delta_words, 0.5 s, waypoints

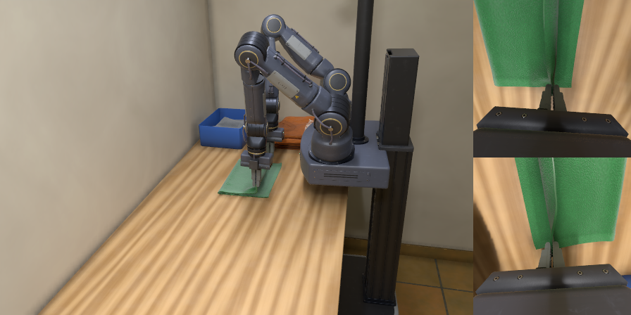R 106 754 1664, -1 100 0, -95 -1 31, 3. L 35 753 1414, -4 100 1, 95 4 -31, 4. Base. Camera 809, -2 41 91, 100 5 0

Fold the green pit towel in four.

R right 6 down 10 near 2 tipaway 0 open 2 L right 6 down 11 near 2 tipleft 1 close 4 B500500500
